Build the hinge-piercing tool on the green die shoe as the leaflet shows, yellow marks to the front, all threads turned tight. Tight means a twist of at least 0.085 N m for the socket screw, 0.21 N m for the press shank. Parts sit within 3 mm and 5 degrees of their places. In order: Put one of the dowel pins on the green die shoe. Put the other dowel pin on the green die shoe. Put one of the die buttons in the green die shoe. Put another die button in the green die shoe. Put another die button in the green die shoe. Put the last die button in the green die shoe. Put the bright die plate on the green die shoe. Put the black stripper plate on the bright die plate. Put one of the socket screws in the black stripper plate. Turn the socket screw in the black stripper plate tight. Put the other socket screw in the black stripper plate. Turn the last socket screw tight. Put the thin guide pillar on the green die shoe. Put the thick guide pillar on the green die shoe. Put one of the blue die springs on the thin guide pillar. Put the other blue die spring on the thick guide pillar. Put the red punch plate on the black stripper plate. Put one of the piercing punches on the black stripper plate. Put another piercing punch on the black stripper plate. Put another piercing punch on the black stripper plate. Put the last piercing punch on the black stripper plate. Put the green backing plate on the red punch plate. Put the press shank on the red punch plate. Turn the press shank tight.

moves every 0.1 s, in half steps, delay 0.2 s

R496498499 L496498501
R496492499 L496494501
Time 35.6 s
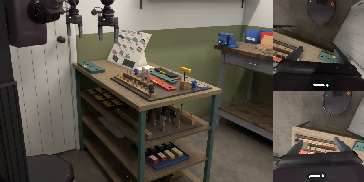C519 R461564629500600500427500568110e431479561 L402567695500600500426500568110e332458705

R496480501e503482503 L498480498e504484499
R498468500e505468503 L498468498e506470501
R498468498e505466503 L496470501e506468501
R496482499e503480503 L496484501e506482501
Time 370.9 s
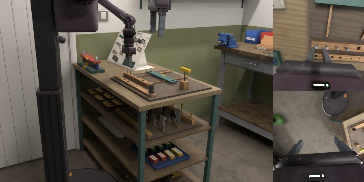C519 R516538510500600500483500599110e450451478 L487617706500600501549501413026e430503722

L493526504
L496520499500500500474
L498510498
hold
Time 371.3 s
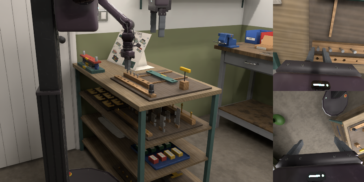C519 R516538511500600500483500599110e450451478 L485623707499600501549501413026e433503721

hold
hold
hold
L498496498
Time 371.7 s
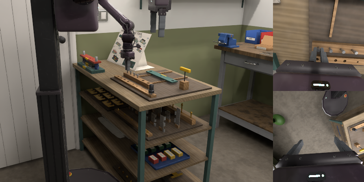C519 R516538511500600500483500599110e450451478 L485624706500600501549501413011e433503721

L498486498
L498476500
L498470500
L498466498
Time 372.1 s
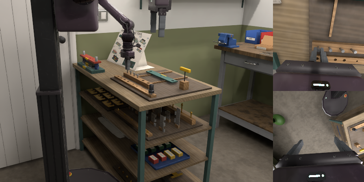C519 R516538511500600500483500599110e450451478 L485621707500600501549501413011e431503722

L498460498
L495456503500496500500
L478460519500478500500
L461464536500456500500
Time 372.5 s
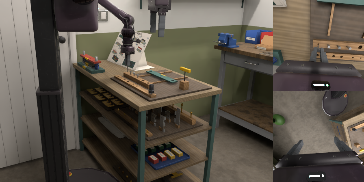C519 R516538511500600500483500599110e450451478 L485613707500600501550501413011e426501722

L441476555500434500500
L427484568500418500500
L419488574500412500500
L420490574500412500500e425506476
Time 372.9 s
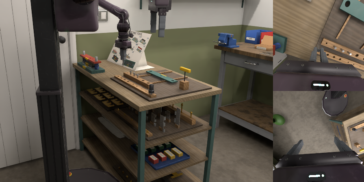C519 R516538511500600500483500599110e450451478 L473607718499600500584501446011e410500720

L420490574500412500500
L422488573502412500500
L420488574502412502500
L422488573500412500500e460508478
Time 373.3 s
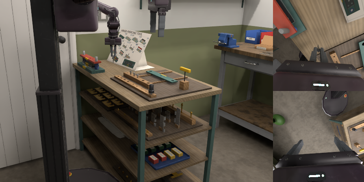C519 R516538511500600500483500599110e450451478 L456605735500600500599500511011e394501715

L420488574500412500500e464510479
L420490574502412500500e476508487
L420488574502412502500e483510489
L422488573502412500500e493508497
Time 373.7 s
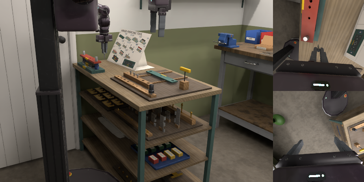C519 R516538511500600500483500599110e450451478 L436603754500600500563500577011e386502710

L422488573500412500500e504492501
L422488573502412500500
L424488571502414502500
L425488566500416502500e531500518
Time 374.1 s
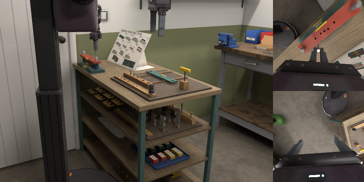C519 R516538511500600500483500599110e450451478 L421601769500600500509500600011e386502710

L439492557500428500500e537500518
L455498543502442500500e533502517
L471506525502466502500
L482512512
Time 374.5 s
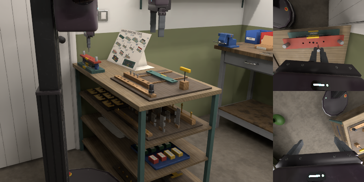C519 R516538511500600500483500599110e450451478 L408600781500600500455500589011e393503714

L491508504502498500500
hold
hold
hold
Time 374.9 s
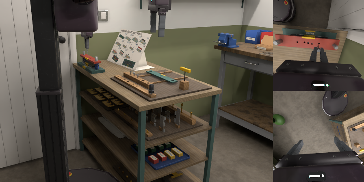C519 R516538511500600500483500599110e450451478 L405602784499600501450499586011e395503715

hold
hold
L499498496
hold
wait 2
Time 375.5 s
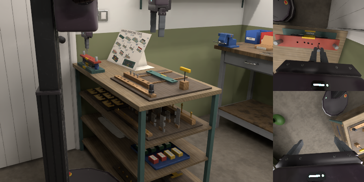C519 R516538511500600500483500599110e450451478 L406602783499600501450499587011e395503715

L496508499500500498500
L494516501501500496500
L497516503
L496514501502500498500
L498514498
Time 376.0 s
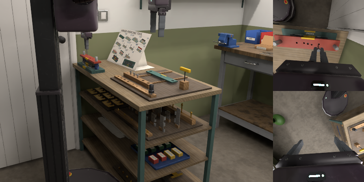C519 R516538511500600500483500599110e450451478 L405604784501600501450500587011e396504715

L498518498
L500524498
L500528498502500500500
L500524500e512502506
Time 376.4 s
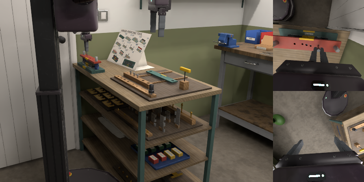C519 R516538511500600500483500599110e450451478 L405609784502600501450500587011e398506716

L498518502502500500500e520478508
L498518500e527466512
L498520498e525478511
L497518497500500500500e522490507
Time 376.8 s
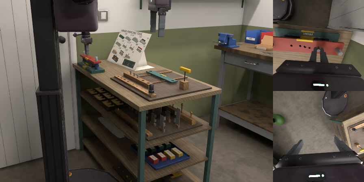C519 R516538511500600500483500599110e450451478 L405614784502600502450500587011e402502718

L497508495e513496503
hold
L497500497
hold
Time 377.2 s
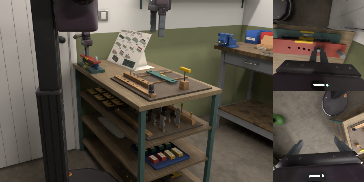C519 R516538511500600500483500599110e450451478 L405617784502600502450500587011e405501719

hold
L497500497500500500511
hold
hold
hold
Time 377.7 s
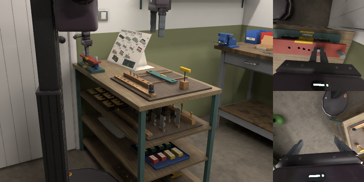C519 R516538511500600500483500599110e450451478 L405617784503600502450500587011e405501719

hold
hold
L499490496
L499472496
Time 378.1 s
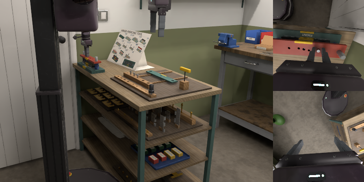C519 R516538511500600500483500599110e450451478 L405617784502600502450500587022e405501719

L506458490500506500504
L526458478498522500500
L549470464498544500500
L576488448500568502500
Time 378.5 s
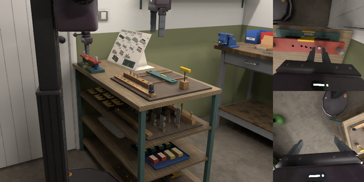C519 R516538511500600500483500599110e450451478 L408610782502600501457500590022e400497717

L595504433500584502500
L602510427500590500500
L602510425500590500500
L599510420500586500500
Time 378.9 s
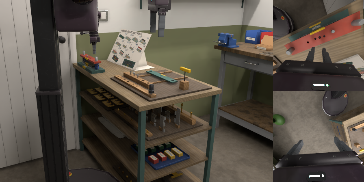C519 R516538511500600500483500599110e450451478 L427610769502600500515499599026e399493717

L594510417498580500500
L589510412498576500500
L584510411500572500500
L576508413500572500500
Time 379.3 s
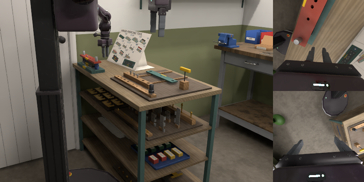C519 R516538511500600500483500599110e450451478 L449613751501600499570500571026e403493718

L568506419500574500500
L562508420500580500500
L560508421500586500500
L561508418502590500500
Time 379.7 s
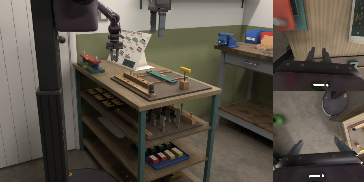C519 R516538511500600500483500599110e450451478 L465615733500600499598500520026e410496720

L562508414502590500500
L563508408500590500500
L561508408500588500500
L556508413500580500500
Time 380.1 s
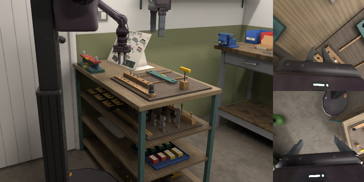C519 R516538511500600500483500599110e450451478 L479617714499600500588500453026e420503722

L547506428500564498500
L532504450500544498500
L518502469500528500500
L505500487e520504497
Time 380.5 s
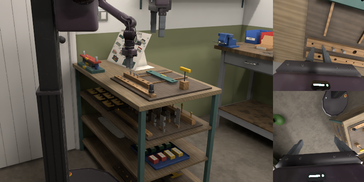C519 R516538510500600500483500599110e450451478 L490619698500600500555500416026e431509721

L499498496e510496500
hold
hold
hold
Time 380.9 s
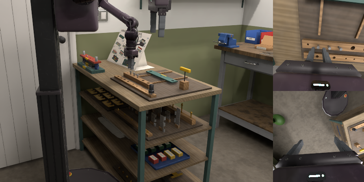C519 R516538511500600500483500599110e450451478 L491619697499600500550500413026e433509721

hold
L498500500
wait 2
L498510500
L498522502
L498524500
L498518498500500498474
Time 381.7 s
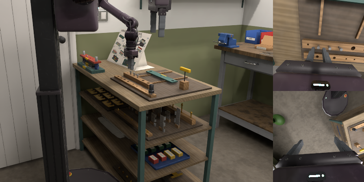C519 R516538510500600500483500599110e450451478 L490621697499600500550500414026e434510721

L498510500
hold
hold
hold
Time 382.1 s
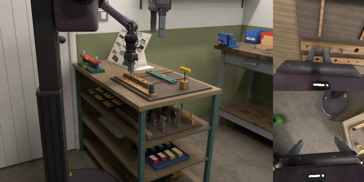C519 R516538511500600500483500599110e450451478 L491624697500600500550500414015e434511720

hold
L498496498
L498486498
L498476498
L500470498
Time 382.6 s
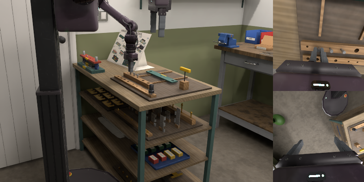C519 R516538511500600500483500599110e450451478 L491624697500600500550500414011e434510720

L500468498
L496462501
L493458506500496502500
L478458521500478502500
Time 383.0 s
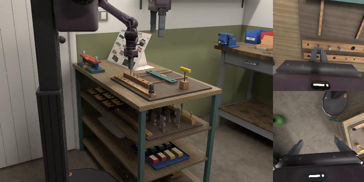C519 R516538510500600500483500599110e450451478 L491617697500600500550500414011e431508721

L459464538500454500500
L439474557500432500500
L424484573500418500500
L419490578500414500500
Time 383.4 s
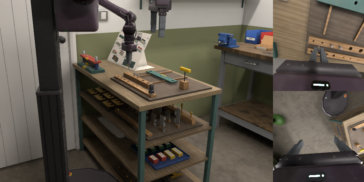C519 R516538510500600500483500599110e450451478 L485609703500600500570500429011e420502722

L419490578500414500500
L421490576500412500500e437468484
L423490575502412500500e438476481
L421488578502412500500
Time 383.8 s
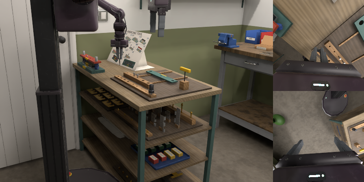C519 R516538511500600500483500599110e450451478 L467606721500600500599500487011e405493719

L419488576500412500500
L419490576500414500500
L421490576500414500500
L423490575500412500500e472500486
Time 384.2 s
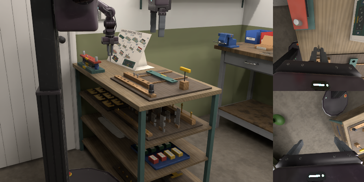C519 R516538511500600500483500599110e450450478 L450604738500600500585500553011e394489714

L421488578500412502500e477506489
L421488578500412502500
L421488576502412500500
L422488573502414500500
